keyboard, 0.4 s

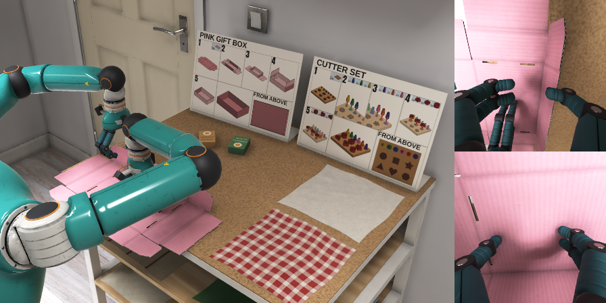R -231 879 1158, 0 100 1, -77 -1 64, 93, tips 0 -56 145, 12 52 146, -12 56 146. L -313 808 1294, -1 100 0, 64 0 77, 44, tips 0 31 130, 12 -30 131, -12 -30 131. Base. Camera 897, 0 53 85, 100 0 0

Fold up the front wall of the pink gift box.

R> d9 w10 x15 B -10 0 0.0
